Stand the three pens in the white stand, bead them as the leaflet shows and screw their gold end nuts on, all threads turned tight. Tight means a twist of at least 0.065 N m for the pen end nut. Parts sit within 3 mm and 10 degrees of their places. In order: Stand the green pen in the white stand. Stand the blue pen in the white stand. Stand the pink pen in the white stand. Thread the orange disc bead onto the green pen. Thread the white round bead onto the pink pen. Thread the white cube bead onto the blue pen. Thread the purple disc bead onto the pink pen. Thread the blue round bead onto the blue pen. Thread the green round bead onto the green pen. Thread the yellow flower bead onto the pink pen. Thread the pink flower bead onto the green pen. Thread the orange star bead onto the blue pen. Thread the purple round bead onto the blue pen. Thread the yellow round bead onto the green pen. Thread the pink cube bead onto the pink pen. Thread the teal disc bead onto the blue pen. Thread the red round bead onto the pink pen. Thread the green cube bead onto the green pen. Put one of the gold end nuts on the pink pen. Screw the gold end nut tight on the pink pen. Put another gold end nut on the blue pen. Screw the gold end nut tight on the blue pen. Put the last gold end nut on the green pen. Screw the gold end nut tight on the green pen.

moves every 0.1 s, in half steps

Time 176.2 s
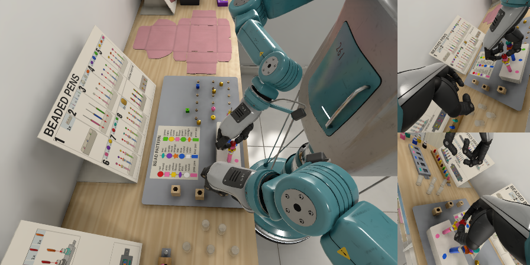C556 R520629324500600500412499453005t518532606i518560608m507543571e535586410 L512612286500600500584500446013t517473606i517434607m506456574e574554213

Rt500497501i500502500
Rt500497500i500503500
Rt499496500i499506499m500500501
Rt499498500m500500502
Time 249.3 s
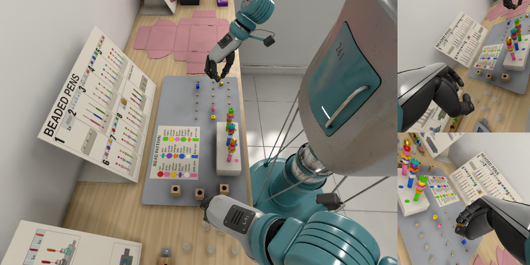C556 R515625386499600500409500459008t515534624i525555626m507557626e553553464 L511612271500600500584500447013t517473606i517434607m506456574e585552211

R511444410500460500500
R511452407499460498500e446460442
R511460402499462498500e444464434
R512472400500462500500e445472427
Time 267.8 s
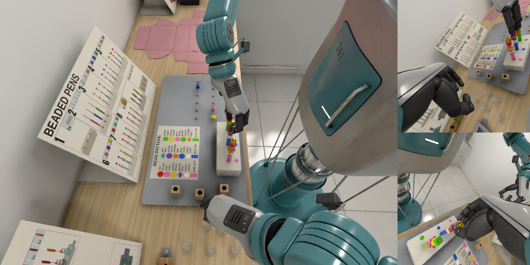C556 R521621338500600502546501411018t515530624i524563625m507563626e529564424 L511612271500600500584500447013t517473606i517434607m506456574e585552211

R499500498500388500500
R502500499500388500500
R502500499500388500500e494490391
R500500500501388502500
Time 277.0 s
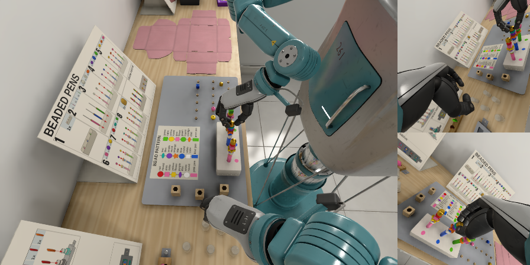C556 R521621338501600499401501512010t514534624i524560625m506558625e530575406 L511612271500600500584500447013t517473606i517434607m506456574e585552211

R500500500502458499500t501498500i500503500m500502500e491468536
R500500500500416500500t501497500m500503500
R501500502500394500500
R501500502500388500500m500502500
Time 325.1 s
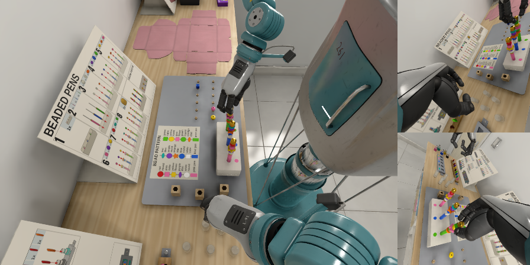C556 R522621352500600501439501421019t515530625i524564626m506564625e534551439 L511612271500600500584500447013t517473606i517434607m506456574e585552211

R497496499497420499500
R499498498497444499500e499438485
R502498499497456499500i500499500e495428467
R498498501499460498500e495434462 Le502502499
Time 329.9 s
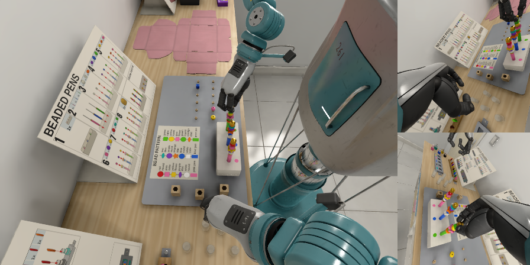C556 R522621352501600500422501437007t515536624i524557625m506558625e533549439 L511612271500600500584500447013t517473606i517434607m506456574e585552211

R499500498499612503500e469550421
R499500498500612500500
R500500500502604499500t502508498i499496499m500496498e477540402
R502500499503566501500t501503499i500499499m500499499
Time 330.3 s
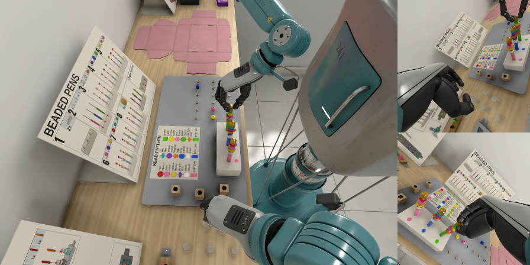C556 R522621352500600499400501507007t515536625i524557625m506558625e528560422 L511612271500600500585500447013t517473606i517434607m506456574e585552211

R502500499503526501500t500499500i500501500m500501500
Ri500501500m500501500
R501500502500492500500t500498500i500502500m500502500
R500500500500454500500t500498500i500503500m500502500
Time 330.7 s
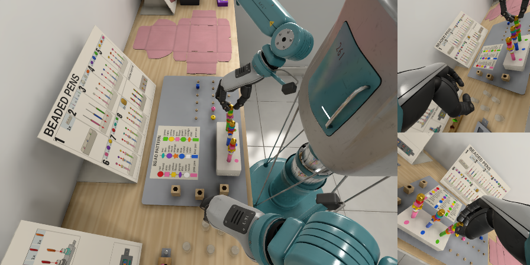C556 R522621352500600499401500511011t515534625i525559625m506560625e527561419 L511612271500600500584500446013t517473606i517434607m506456574e585552211

R500500500502414499500t500496500i500505500m500504500e514462578
R501500502500392500500
R501500502500388500500i500502500m500502500e532452589
R501500502500388500500i499500500
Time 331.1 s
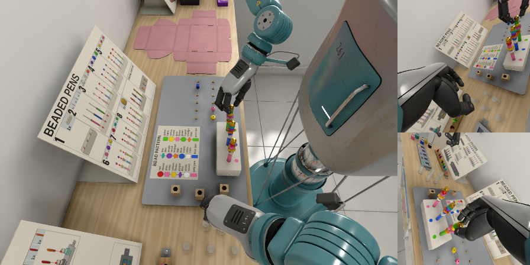C556 R522621352500600501423501436018t515530625i525563625m506563625e532553436 L511612271500600500584500446013t517473606i517434607m506456574e585552211

R502500499499392498500e519430538
R500498500497416499500
R497496499497442499500
R499498498499456498500
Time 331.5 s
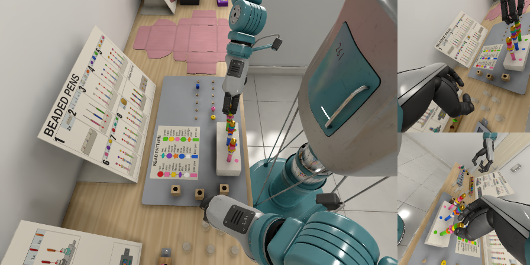C556 R522621352501600501469501405018t515530625i524563625m506563625e534540439 L511612271500600500584500447013t517473606i517434607m506456574e585552211

R500500500499460498500
R496500502500462500500e497462472
R496500500499458503500
R499500498500450500500e497574526
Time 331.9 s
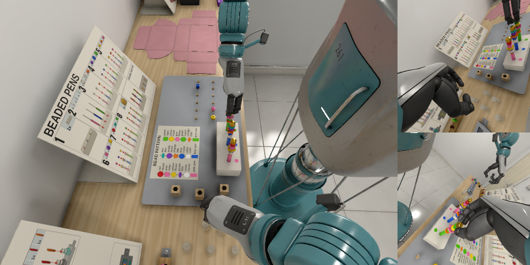C556 R522621352500600500494500400018t515530625i524563625m506563625e533534435 L511612270500600501584500446013t517473606i517434607m506456574e585553211

R502500499499444498500e498602528
R501500502499442498500e499596516
R501502502500428500500
R500500500501408502500
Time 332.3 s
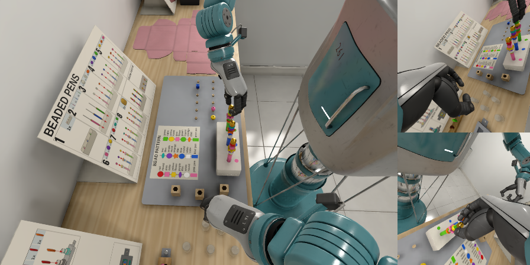C556 R522621352501600501546500411018t515530625i524563625m506563625e532553437 L511612271500600500584500447013t517473606i517434607m506456574e585552211

R499500498500394500500
R501500497500388500500e473520406
R502500499500388500500
R500500500501388502500e482498397
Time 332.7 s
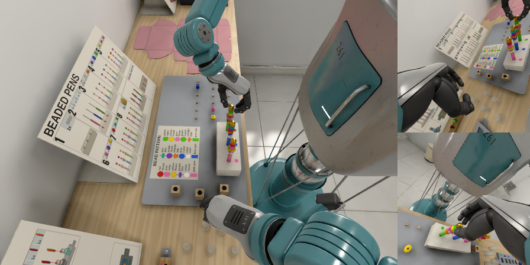C556 R522621352501600499596499471018t515530625i524563625m506563625e527558420 L511612271500600500585500447013t517473606i517434607m506456574e585552211

R500502500501388502500e487488399
R497500499502388504500t500502500m500499500e494478407
R497500499504416503500t500506500i500495500m500495500
R498500501504460503500
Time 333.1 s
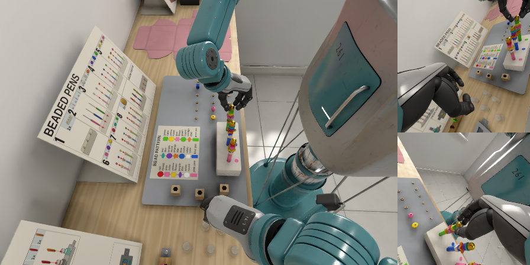C556 R522621351501600500593499537013t515533625i524561626m506561626e526556402 L511612270500600500584500447013t517473606i517434607m506456574e585552211

Rt500506500i500495500m500495500
Rt500501500i500498500m500494500
Ri500500499m500497500
Rt501506498i500497499m500498499
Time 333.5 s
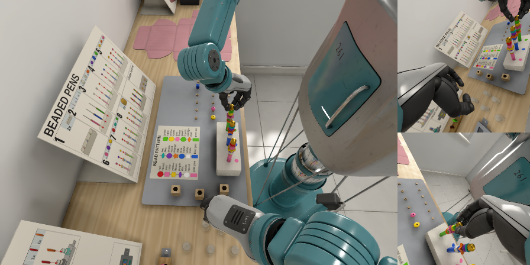C556 R522621352500600501592500538009t515534625i524559625m506557626e526556401 L511612271500600500584500447013t517473606i517434607m506456574e585552211

Rt501511497i499496499m500498498
R500502500500510500500
R500502500500548500500i499495499m500497498e500500536
R498502501500588500500m500496498
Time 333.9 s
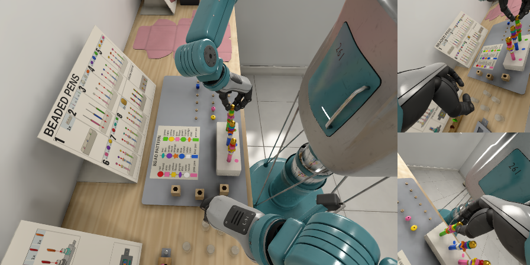C556 R522621352500600501599500516007t515536625i524558626m506558625e526556403 L511612270500600501584500447013t517473606i517434607m506456574e585552211

R498500501500608500500e506504587
R499500503500612500500t501510497i499495498m500495498
R500500500498612501500t502511497e518494603
R500502500498612501500t502512496i499495498
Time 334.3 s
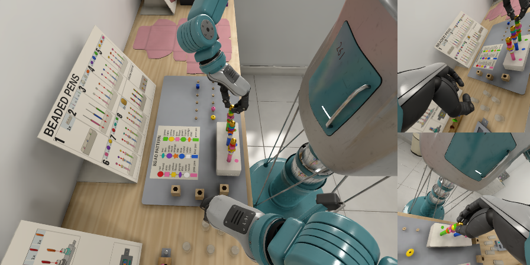C556 R522621352500600501580501440007t515536625i524558625m507558625e528556423 L511612271500600501584500447013t517473606i517434607m506456574e585552211

R498500501498612501500e527476589
R501500502497608499500
R500500500497588499500e520448548
R500500500497568499500
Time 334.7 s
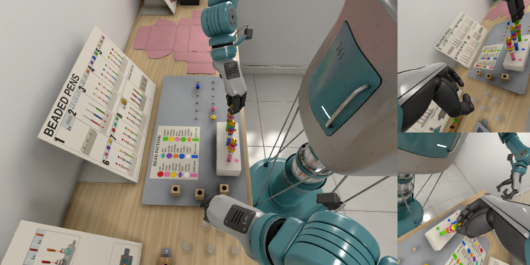C556 R522621352500600501522501402007t515537624i524558625m507558625e533548438 L511612271500600500584500447013t517473606i517434607m506456574e585552211

R500500500500558500500e505428497
R500500500500556500500e504424485
R503500501500552500500e504456491
R504500500499548498500
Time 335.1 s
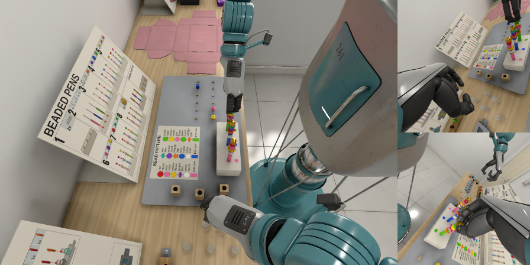C556 R522621352500600501487501401007t515537624i524558625m507558625e534536437 L511612271500600501584500447013t517473606i517434607m506456574e585552211

R500500500499546498500
R497500499500546500500
R500502500501558502500
R500502500501584502500
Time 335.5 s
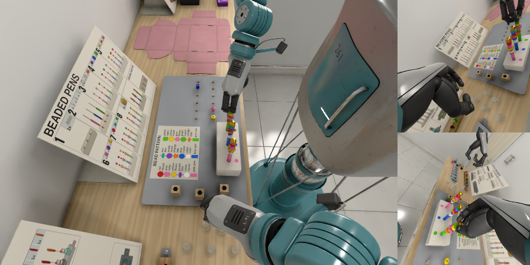C556 R522621352501600501446501416007t515537624i524558625m507558625e534545441 L511612271500600500584500446013t517473606i517434607m506456574e586553211

R497500499498604501500
R497500499498612501500e476558438
R497500499500612500500
R499500498501612502500e473544397
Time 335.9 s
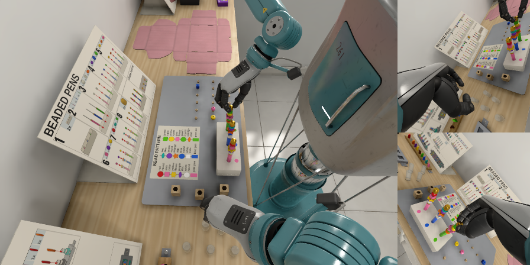C556 R522621352501600499402501481007t515537624i524558625m507558626e530558431 L511612271500600500585500447013t517473606i517434607m506456574e585552211

R502500499503592501500t501506498i499497499m500497498
R503500501503550501500t500501500i500499500m500499500
Rt500499500i500501500m500501500
Rt500499500i500502500m500502500
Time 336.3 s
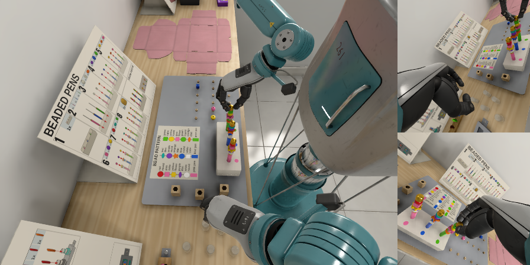C556 R522621352500600499401500513010t514535625i525559626m507559626e528563419 L511612271500600500584500447013t517473606i517434607m506456574e585552211

R500502500502478499500t500498500i500503500m500502500
R499502498502436499500t500498500i500503500m500503500e507468555
R500500500500404500500t501496500i500504500m500504500
R501498502500390500500i500502500e528454596
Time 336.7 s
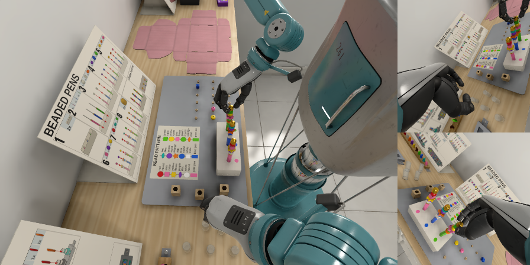C556 R522621352500600500407500464016t515532625i525563626m507563626e530558429 L511612271500600501584500446013t517473606i517434607m506456574e585552211

R501500502499388498500i499501500m500501500
R501500502499386498500e527440558
R500498500497400499500
R497496499496428500500
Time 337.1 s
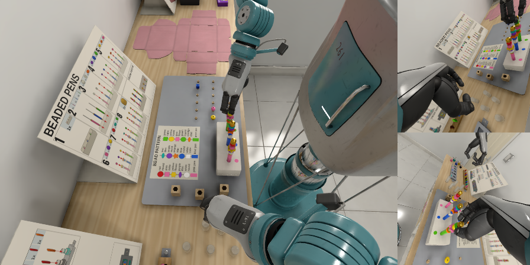C556 R522621352500600501456501410018t515530625i524563626m507563626e534546441 L511612271500600500584500447013t517473606i517434607m506456574e585552211

R499498498497450499500e497436481
R500500500499458498500
R498498501500460500500e495440460
R496498500500460500500e495488487
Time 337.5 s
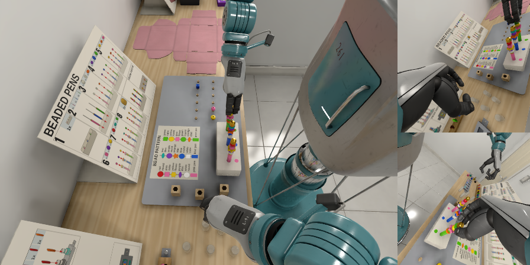C556 R522621352500600500486500401018t515530625i524563626m507563626e534533435 L511612271500600500584500447013t517473606i517434607m506456574e585552211

R497500499500454500500e497550517
R502502499500446500500e497588526
R501500502500442500500e498592514
R501500502500438500500
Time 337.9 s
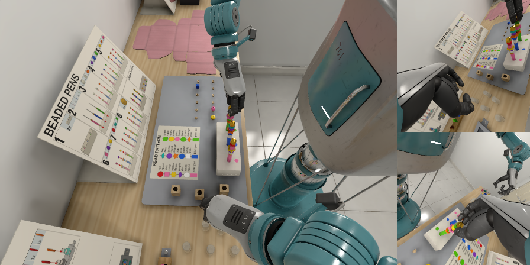C556 R522621352500600500525500403018t515530625i524563626m507563626e533547439 L511612271500600500584500447013t517473606i517434607m506456574e585552211

R502500499500418500500
R501502497500400500500
R499500498500390500500e471526416
R500500500500388500500
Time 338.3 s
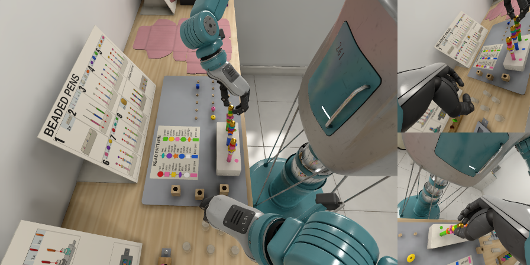C556 R522621352500600500583499444018t515530625i524563626m507563626e529557427 L511612271500600500584500447013t517473606i517434607m506456574e585552211

R500500500501388502500e477502397
R500500500501388502500
R499500498502388504500e492484399
R499502498504400503500t500505500i500496500m500496500
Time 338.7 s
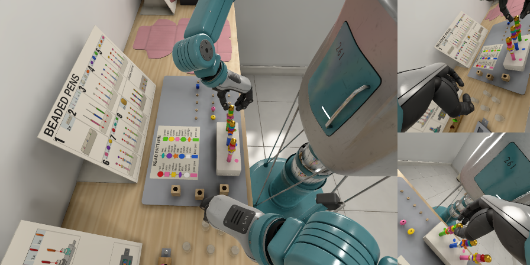C556 R522621352501600499599499512018t515530625i524563626m507563626e526557407 L511612271500600500584500447013t517473606i517434607m506456574e585552211

R498500501504438503500t500506500i500494500m500494500
Rt500506500i500494500m500494500
R496502502501496502500t500506500i500494500m500494500
R498502501t500503499i500498499m499498499
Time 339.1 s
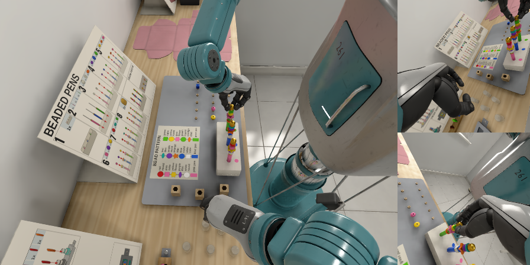C556 R522621352500600500592500539009t515534626i524558626m507557626e526556401 L511612271500600500584500446013t517473606i517434607m506456574e585552211

Rt501508497i499497498m499497498
Rt501512496i499496498m499496497
Rt501512496i499495498
Ri499494498m500495497
Rm500495498
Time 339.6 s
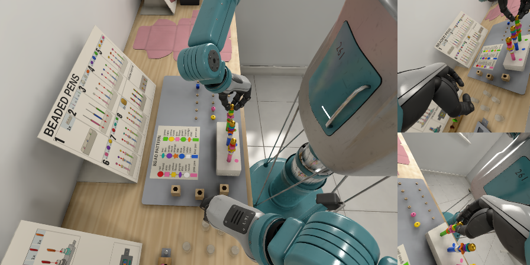C556 R522621352500600500592500538007t515536624i524558625m506558625e526556401 L511612271500600500584500447013t517473606i517434607m506456574e585552211

R500500500500528500500e498494519
R500500500500572500500
R500500500500600500500e502502580
R500500500500610500500
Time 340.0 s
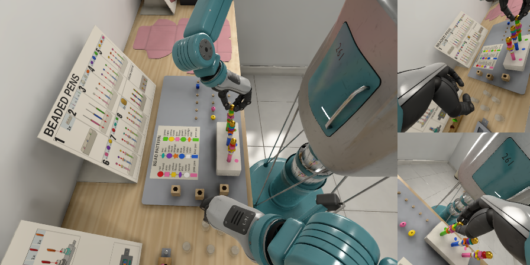C556 R522621352500600501600500496007t515536624i524558625m506558625e526556410 L511612271500600501584500446013t517473606i517434607m506456574e585552211

R500500500500612500500e515496600
R500500500497612499500
R499500503497612499500e527482598
R499500503498612501500
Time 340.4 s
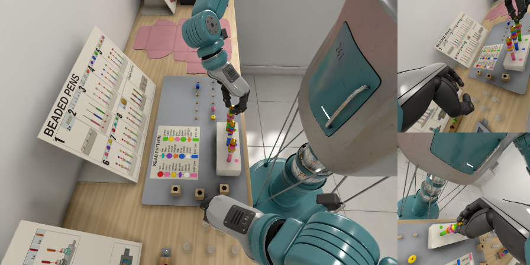C556 R522621352500600501566501425007t515536624i524558625m506558625e530554430 L511612271500600501584500446013t517473606i517434607m506456574e585552211

R500498500498598501500e524454562
R501498497497576499500e515442530
R499500498497560499500
R500500500500556500500e504422487
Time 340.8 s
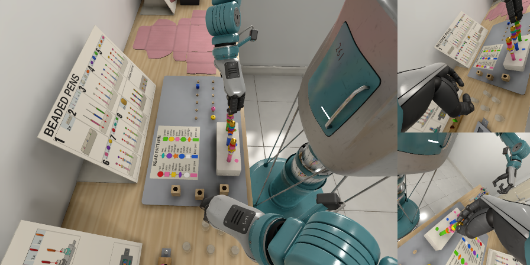C556 R522621352500600500512500401007t515536624i524558625m506558625e533543438 L511612271500600501584500447013t517473606i517434607m506456574e585552211

R501500502500552500500e503422474
R503500501499546498500e503460487
R504500498499542498500
R500500500500542500500
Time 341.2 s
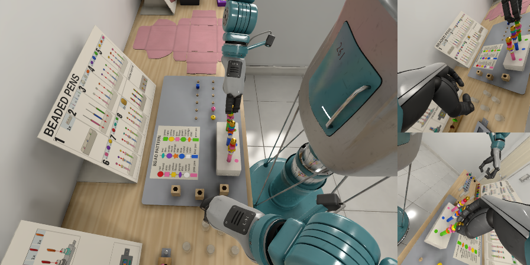C556 R522621352501600500477501403007t515536624i524558625m506558625e534534436 L511612270500600500584500447013t517473606i517434607m506456574e585552211

R498500501500542500500
R500500500500552500500
R499500498500578500500e496568504
R497500499500602500500
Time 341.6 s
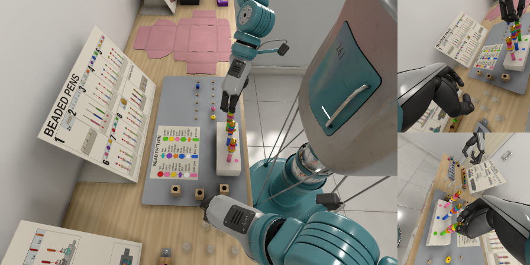C556 R522621352501600500440501420007t515536624i524558625m506558625e534547440 L511612271500600500584500447013t517473606i517434607m506456574e585552211

R497500499499612503500e474560439
R499500498499612503500
R499500498501612502500e471544398
R500500500502596499500t501506498i499496499m500497499
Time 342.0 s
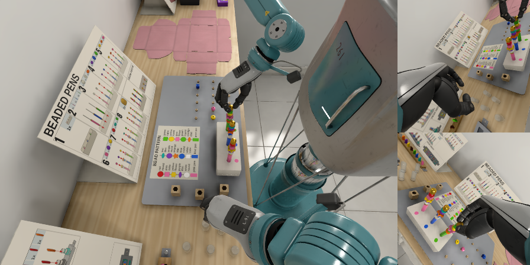C556 R522621352500600499401500489007t515536624i524558625m506558625e529559425 L511612271500600500584500447013t517473606i517434607m506456574e585552211

R502498499503554501500t500501500i500499500m500499500
Rt500499500i500501500m500501500
R501500502t501499500i500502500m500502500
R500500500500482500500t501499500i500503500
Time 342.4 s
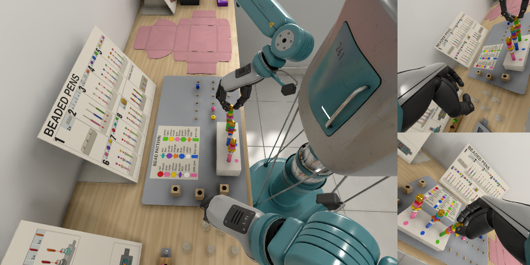C556 R522621352500600499401500513010t514534625i524559626m506559626e527562418 L511612271500600500584500446013t517473606i517434607m506456574e585552211

R500502500500440500500t501498500i500503500m500503500
R498502501502406499500t500496500i500504500m500504500e517456588
R501500502502392499500t500497500i500502500
R503498501499388498500e531448585
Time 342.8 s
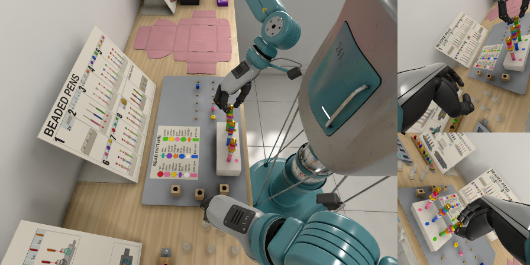C556 R522621352500600501410500457017t515531625i524563626m506563626e531555433 L511612271500600500584500446013t517473606i517434607m506456574e585552211

R503500501499386498500
R500500500497398499500e516430528
R497498499497426499500
R497496499497448499500
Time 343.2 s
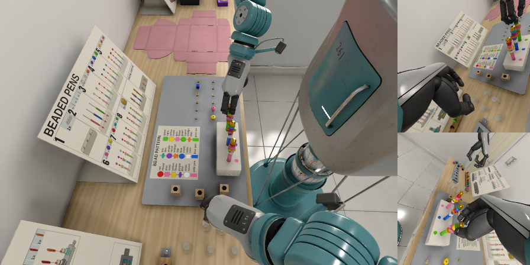C556 R522621352500600501455501411018t515531625i524563626m506564626e534541439 L511612271500600500585500447013t517473606i517434607m506456574e585552211

R500498500499458498500
R500500500500460500500e496446466
R497500499500460500500e497480481 Le502500499
R497500499500456500500e497538513
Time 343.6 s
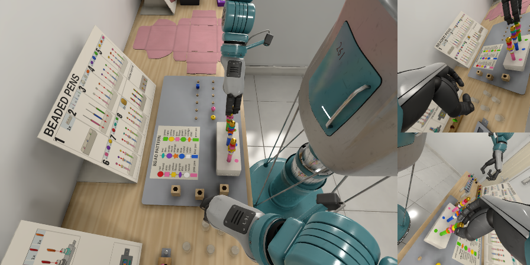C556 R522621352500600501489501401018t515531625i524563626m506564626e533532434 L511612271500600500584500447013t517473606i517434607m506456574e585552211

R500500500500448500500e499588534
R501500502500442500500e499600525
R501502502500440500500e497588504
R500500500500424500500
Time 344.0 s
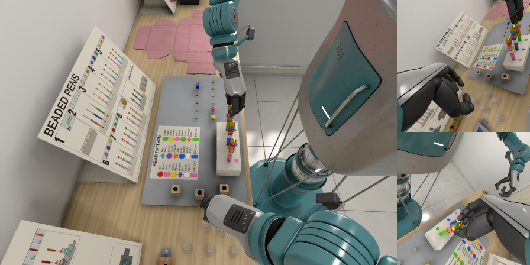C556 R522621352500600501528501404018t515531625i524563626m506564626e533551438 L511612271500600500584500446013t517473606i517434607m506456574e585552211

R502500499500402500500
R499500498500390500500
R499502498500388500500e471514403
R500502500500388500500
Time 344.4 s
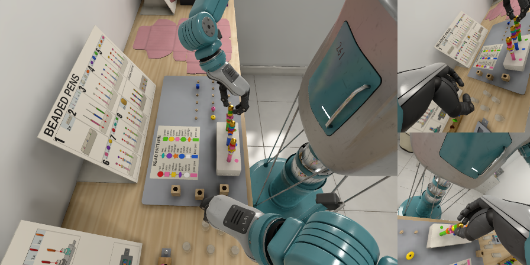C556 R522621352501600500586499449018t515531625i524563626m506564626e528558423 L511612271500600500585500447013t517473606i517434607m506456574e585552211

R500500500501388502500e483494394
R500500500502388504500e490482400
R500500500504394503500
R498500501504430503500e498486443
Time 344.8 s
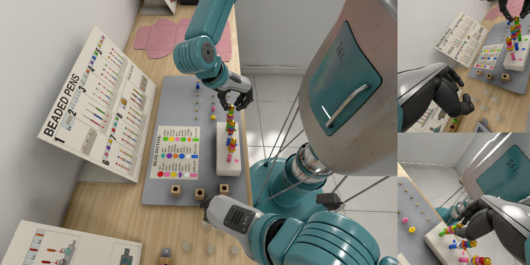C556 R522621352501600499596499527018t515530625i524563626m506564626e526557404 L511612271500600500584500447013t517473606i517434607m506456574e585552211

R497500499502472504500
hold
hold
hold
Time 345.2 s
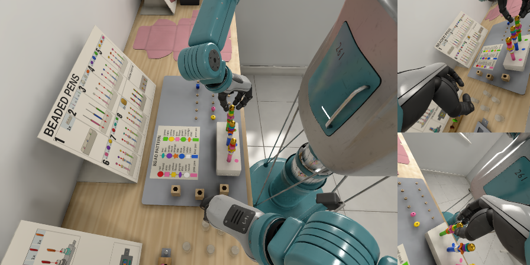C556 R522621352500600500592500539018t515531625i524563626m506564626e526555401 L511612271500600500584500446013t517473606i517434607m506456574e585552211

hold
R502502499t500504500i500497500m500496500
Rt500507500i500494500m500494500
Rm500494500
